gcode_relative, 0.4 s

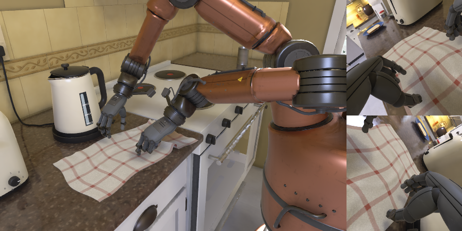R 231 -623 952, 1 -6 -100, 100 -4 1, 50, tips 13 8 105, 18 70 106, 3 70 105, -10 71 103. L 255 -475 950, -8 -38 -92, -98 20 0, 33, tips 12 -8 105, 12 -71 106, 5 -36 62, -8 -34 55. Camera 740 -81 1353, -76 -48 -43, -53 85 0

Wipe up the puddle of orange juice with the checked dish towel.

T1 G91 G1 X0.2 Y0.7 Z-10.3 A0.0 B0.0 C0.0 S50.0
T2 G91 G1 X-3.2 Y-1.9 Z-10.2 A0.0 B0.0 C0.0 S33.0
